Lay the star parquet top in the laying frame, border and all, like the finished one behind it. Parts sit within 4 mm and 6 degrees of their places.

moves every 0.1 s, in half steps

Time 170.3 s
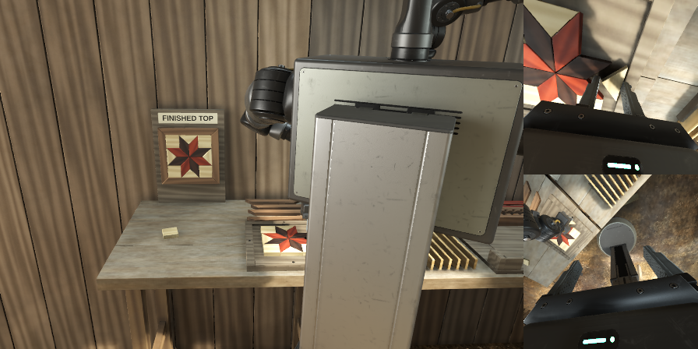C520 R596550483500600500589500454110e655466463 L551654523495600499600505506039e504559546

L504494500499500530500e597472514
L502492500499500530500e596470510
L494494500499500520500e560478505
L482498499e518480505
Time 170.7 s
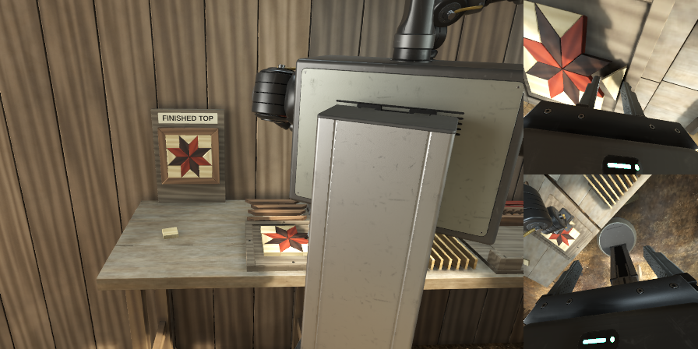C520 R597550483500600500589500454110e655467463 L551653523479598499598521506039e521553547

L474500497
L472500499
L478500499
L484500497
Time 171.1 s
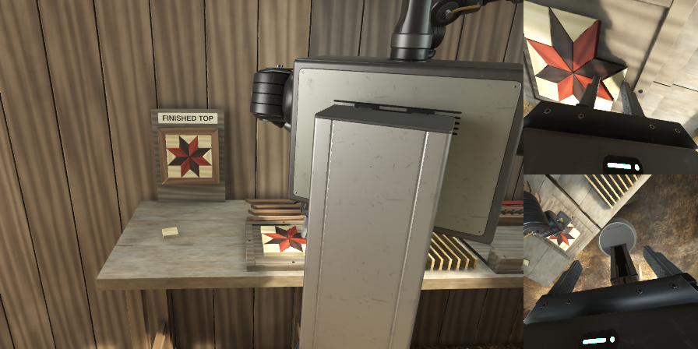C520 R596550483500600500589500454110e655467463 L546653523479598499598521506039e518552548

L490500498
hold
hold
hold
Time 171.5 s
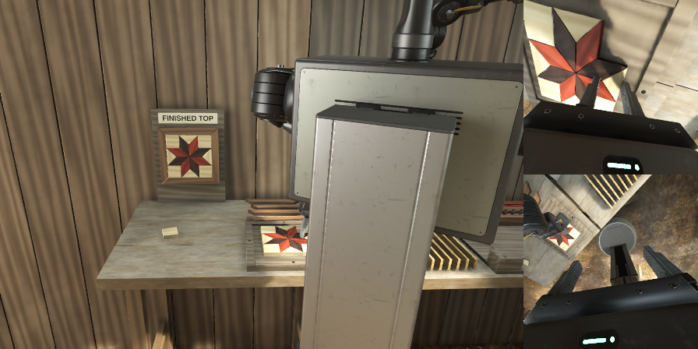C520 R596550483500600500589500454110e655467463 L545653522479598499598521506039e516552548

hold
L504486500
L504474500
L494468502
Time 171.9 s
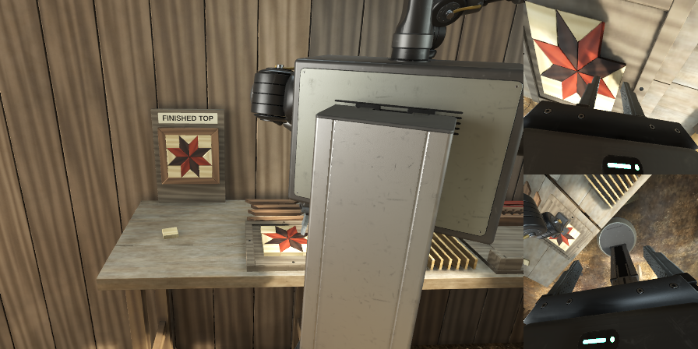C520 R596550483500600500589500454110e655467463 L546650523479598499598521506039e516550548

L472470501500498500523
L442474505500496500500
L414480508500494498500
L391490509500492496500
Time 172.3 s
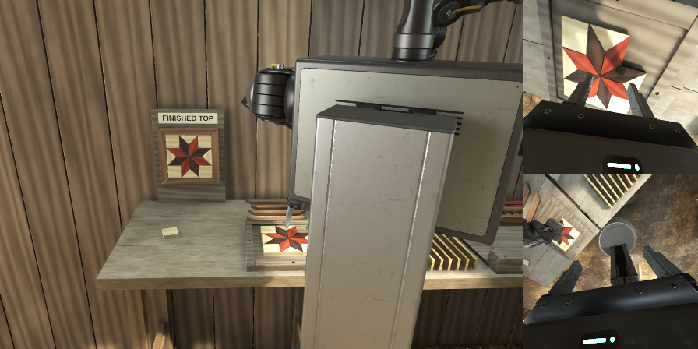C520 R596550483500600500589500454110e655467463 L533645524480598498598520509062e505546549

L383496511500492496500e363482476
L379498511500492496500e355478464
L383498511500492494500e354476450
L383498511500492492500
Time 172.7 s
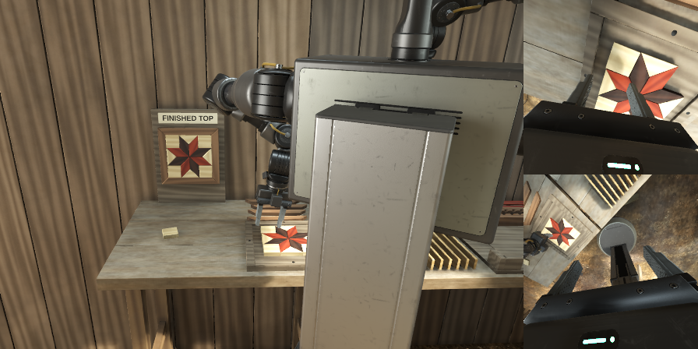C520 R596550483500600500589500454110e655467463 L509645527484599497598516515062e476542542

L383500511502492492500
L381500511502492492500
L379500511502490492500
L383500511502490490500
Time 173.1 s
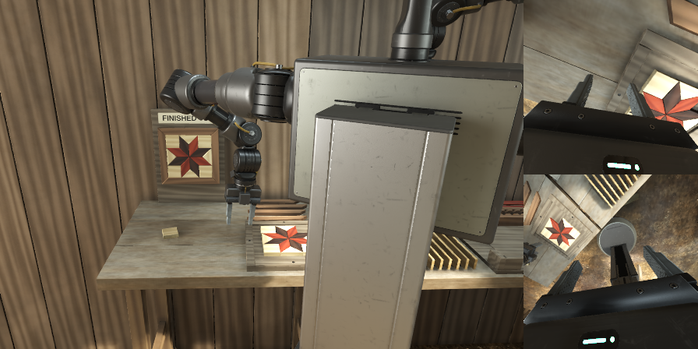C520 R596550483500600500589500454110e655467463 L485645529490599498597510521062e448538525

L381500511502492490500
L383498511502492492500
L383498511502492494500
L383502511502492494500
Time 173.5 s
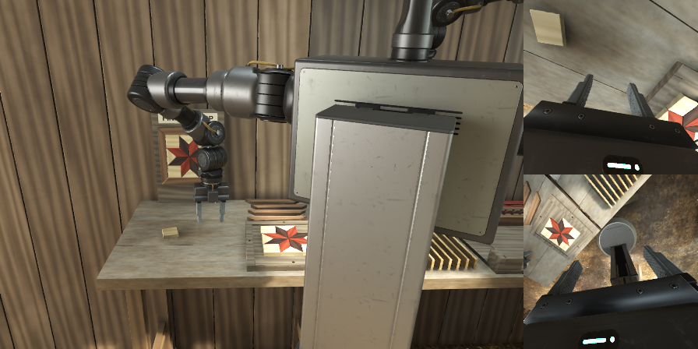C520 R596550483500600500589500454110e655467463 L461645532496600498596504527062e432534505

L383504513502492494500
L381510513502492494500e476492449
L387514511502492496500e487500467
L403518510502494498500
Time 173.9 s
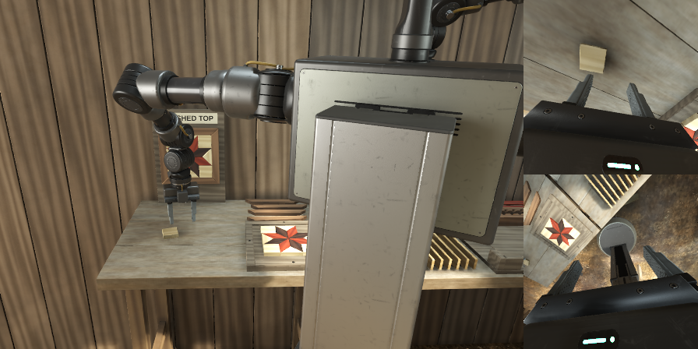C520 R596550483500600500589500454110e655467463 L438647535500600499595500532062e426532495

L424518509502494500500
L450518504
L474512503
L492506502
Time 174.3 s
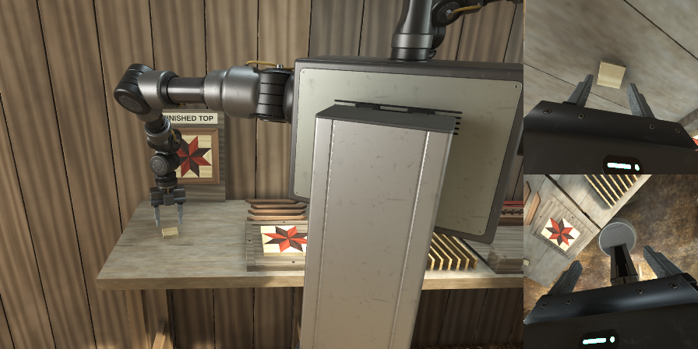C520 R596550483500600500589500454110e655467463 L429650536500600500594500534062e427533496

hold
hold
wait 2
L500510500
L500520500
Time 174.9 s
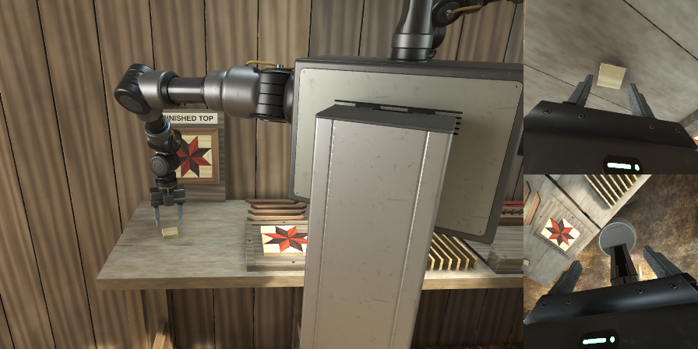C520 R596550483500600500589500454110e655467463 L429651536500600500594500534062e427533497

L500530498
L500534500
L502528500
L502516500
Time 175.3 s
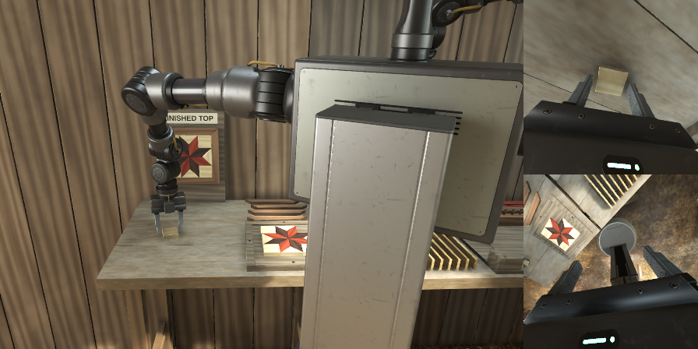C520 R596550483500600500589500454110e655467463 L429657536500600500594500534062e430535502

L500506498
L500502498
hold
L500500500500500500460
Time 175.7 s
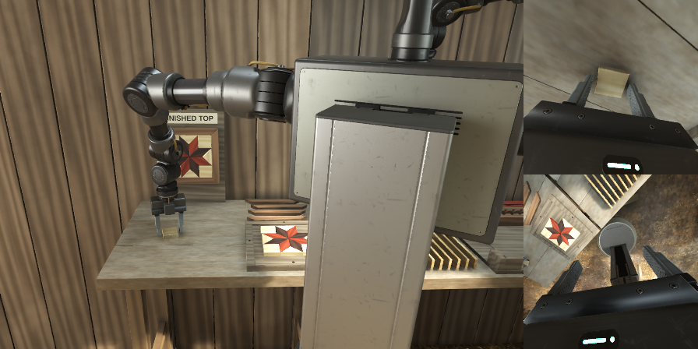C520 R596550483500600500589500454110e655467463 L429658536500600500594500534062e430535503

L500500500500500500460
L500500500500500500460
L502498500500500500460
L502498500500500500490
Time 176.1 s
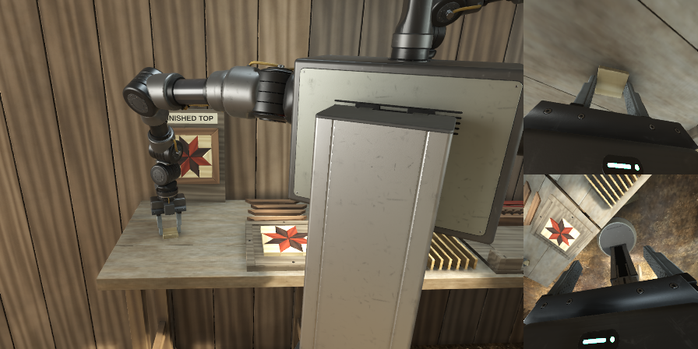C520 R596550483500600500589500454110e655467463 L429658536500600500594500534048e430535503

L500498500500500500490
L500500500500500500490
hold
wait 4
L500486498
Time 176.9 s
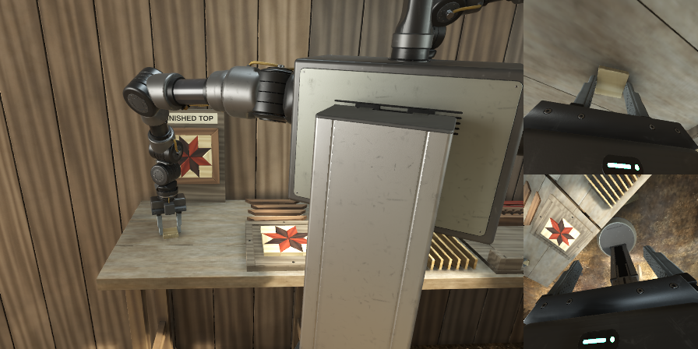C520 R596550483500600500589500454110e655467463 L429658536500600500594500534048e430535503

L502470500
L512450501500496500500
L526442501500490500500
L556444502500482500500
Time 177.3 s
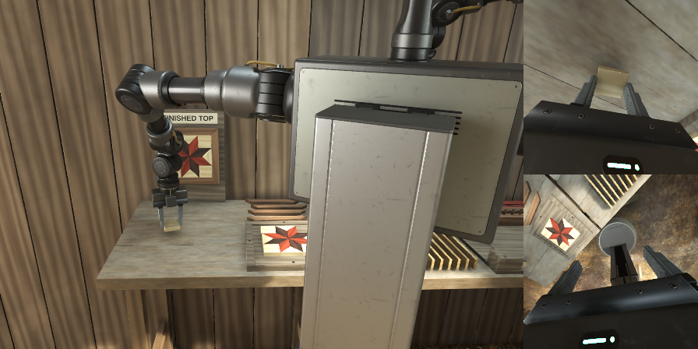C520 R596550483500600500589500454110e655467463 L431650536500600500593500537048e427532496

L584458504498474500500
L604474507498468500500
L614488509500464500500
L616496507500462498500
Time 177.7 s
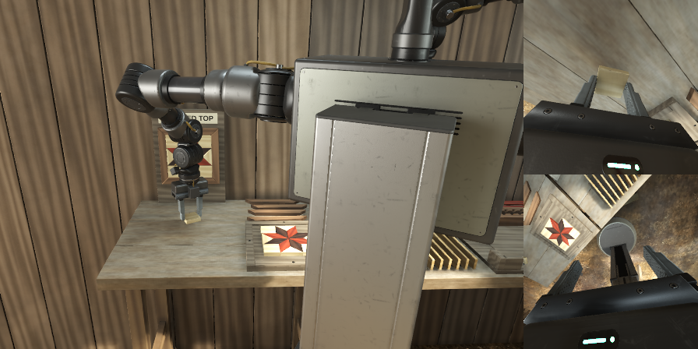C520 R596550483500600500589500454110e655467463 L450644537499600500583501555048e428532498

L616500505500462498500
L614500505500462500500
L616500507500462500500
L616498507498462500500
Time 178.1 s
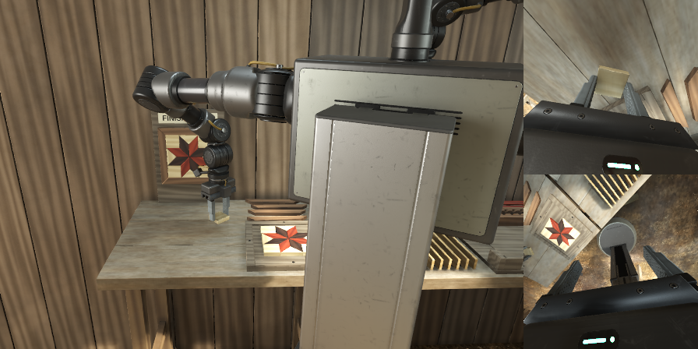C520 R596550482500600500589500454110e655466463 L473644538500600500566500575048e435535511

L616500507498464498500
L616500507500464500500
L616500507500462500500
L616498507500462500500e585516576
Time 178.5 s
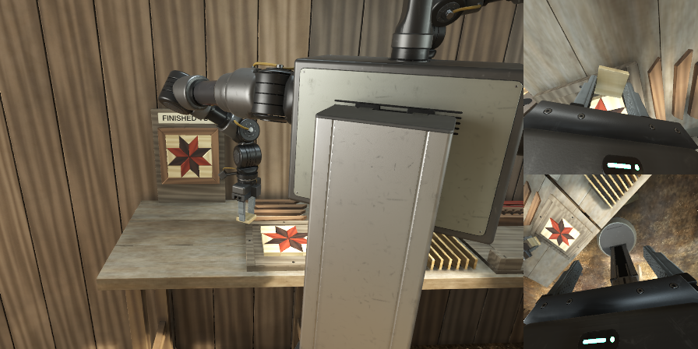C520 R596550483500600500589500454110e655467463 L497644539500600500545500589048e449539525

L614498505500462500500e591514572
L614500507500462500500e597516566
L616502507500462500500e601518560
L616504507500462500500e604522553
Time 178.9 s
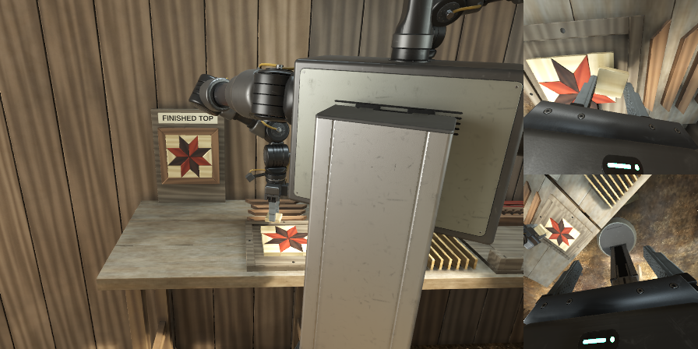C520 R596550483500600500589500454110e655466463 L520644540500600500520500598048e469542539

L610508507500464500500e602518544
L596510506500468498500
L578510503500474500500
L548508500500484500500
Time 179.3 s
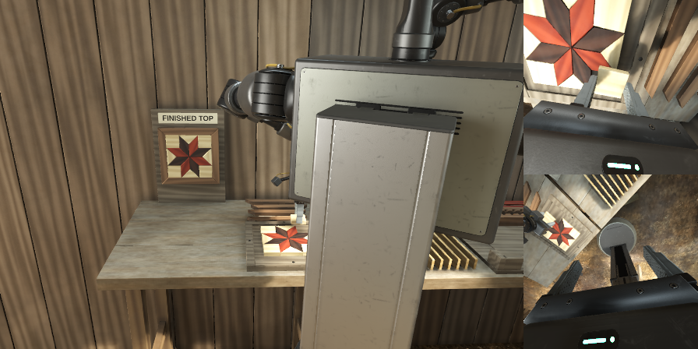C520 R596550483500600500589500454110e655466463 L540646541500600500498500600048e487546546

L524506501500492500500
L508504500
hold
hold
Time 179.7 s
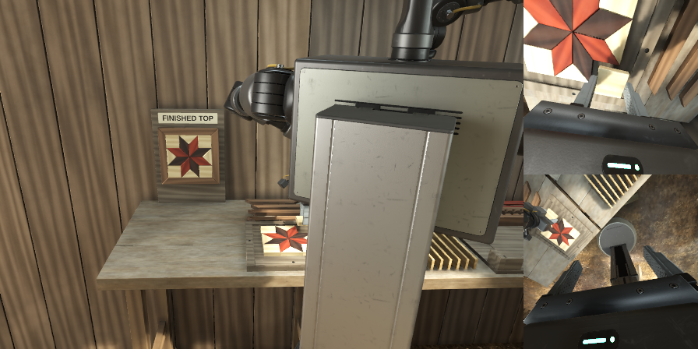C520 R596550483500600500589500454110e655466463 L543647541500600499494501600048e491547547

hold
hold
L500510500
L500522502
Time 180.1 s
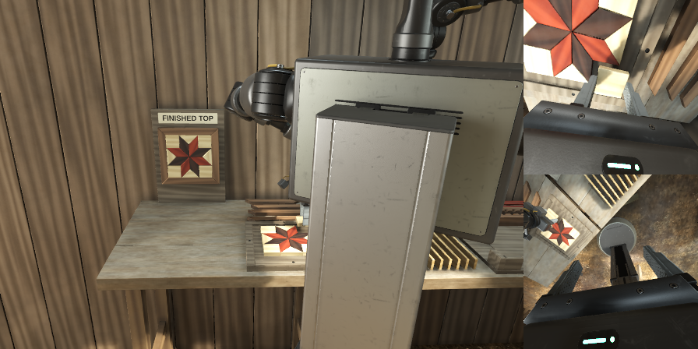C520 R596550483500600500589500454110e655467463 L543648541500600499494501600048e491548546

L500532500502500500500
L500534500
L500526500
L498514500500500500510
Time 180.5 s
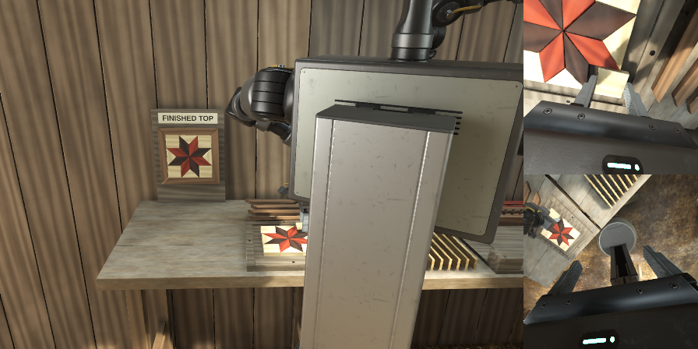C520 R596550483500600500589500454110e655467463 L543654541500600500494500600048e492552546

L498506500500500500505
hold
hold
L500498500498500500500
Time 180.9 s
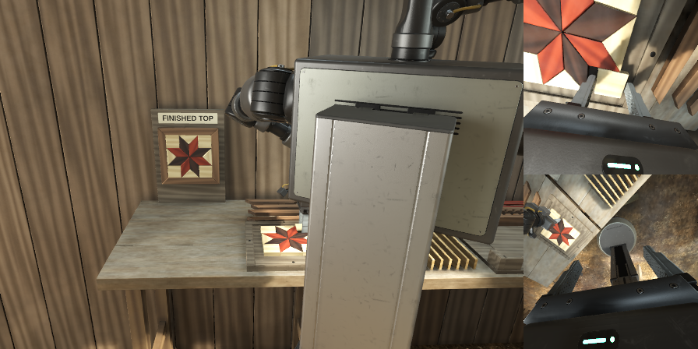C520 R596550483500600500589500454110e655467463 L543655541500600500494500600053e492552546

L500496500492500498500
L500494500484498497500
L500494500480498499500
L500494498480500499500
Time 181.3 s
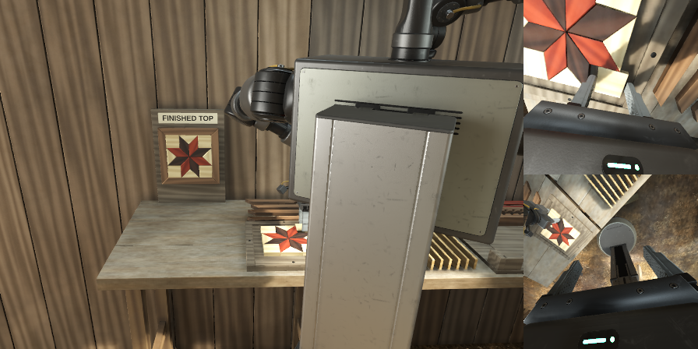C520 R596550483500600500589500454110e655467463 L543654541501599490493510599053e491551546

L500496492486500499500
L501498486
L503500482
L503500480
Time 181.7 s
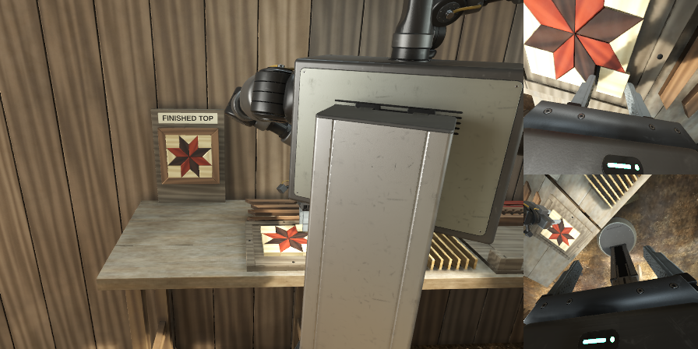C520 R596550483500600500589500454110e655467463 L543653539501599485493515599053e491551546

L501500486
L500500492
hold
hold
hold
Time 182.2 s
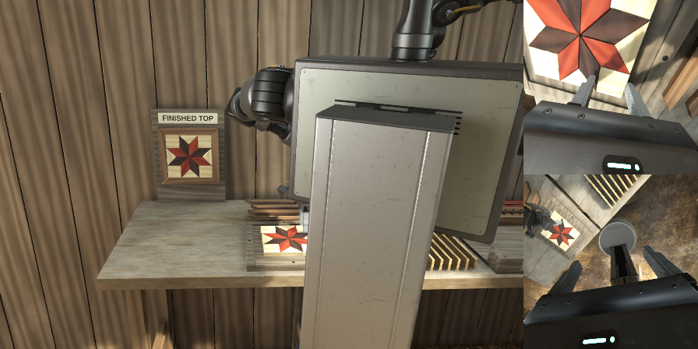C520 R596550483500600500589500454110e655467463 L543653537501599485493515599053e491552546

L500486502
L500474506
L495466516e494470506
L489470526500500500483
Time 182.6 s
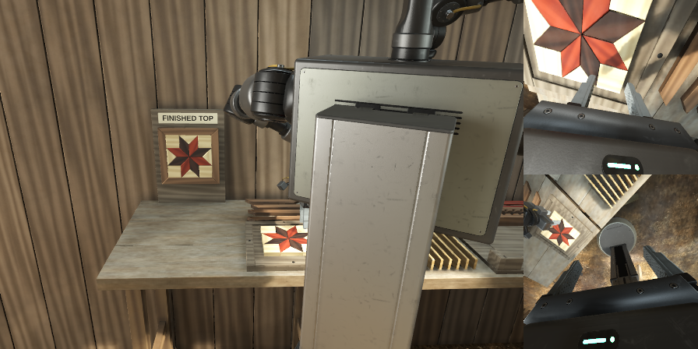C520 R596550483500600500589500454110e655467463 L543649539501599485493515599053e490549546

L482474553502500500500
L471482577504500500500
L464490597508500500500
L461494606510500500500
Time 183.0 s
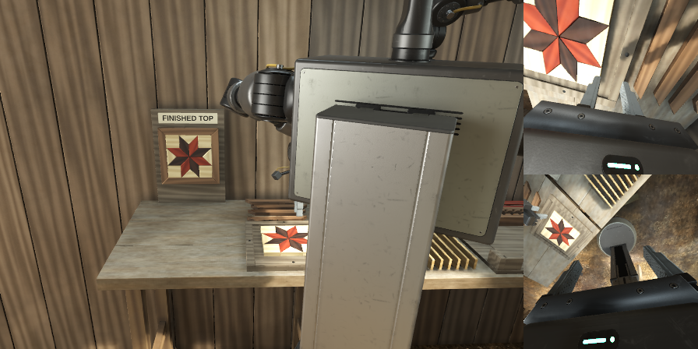C520 R596550483500600500589500454110e655467463 L538645553501599488493512599036e487544546

L461500608512500503500
L459504610514500503500
L461510608514500501500
L461514606512500501500
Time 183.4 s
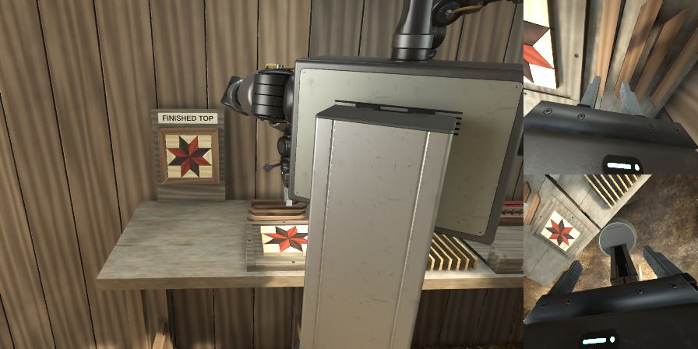C520 R596550483500600500589500454110e655467463 L530646575500600496493504600036e489544547

L466518591508500500500
L475520573
L484518545504500500500
L493512524
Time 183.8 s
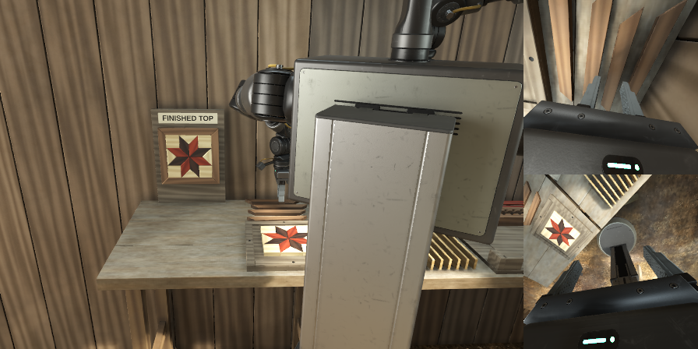C520 R596550483500600500589500454110e655467463 L525650590501600499493501600036e495547548

L498506508
hold
hold
hold
hold
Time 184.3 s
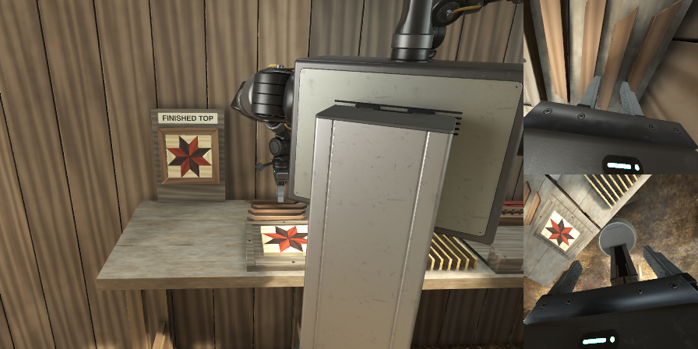C520 R596550483500600500589500454110e655467463 L524651591500600500493500600036e496547548

hold
hold
L500510500
L500520500
L500530498498502502500e524514501
